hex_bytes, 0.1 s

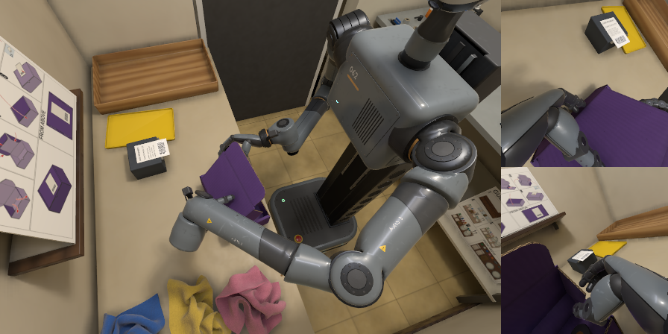R -52 746 440, -55 44 -71, -79 -1 61, 30, tips 17 23 124, 26 70 124, 6 70 124, -14 68 121. L -75 746 292, 64 49 60, 67 -74 -11, 96, tips 17 13 122, 29 -105 124, 6 -106 125, -18 -106 121. Base. Camera 857, 3 87 49, 100 -4 0

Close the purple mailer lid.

80A80B7EA800800800B0A800800800800800800800800800800800800800800800800800800000800800800800800800800800800800800800800800800
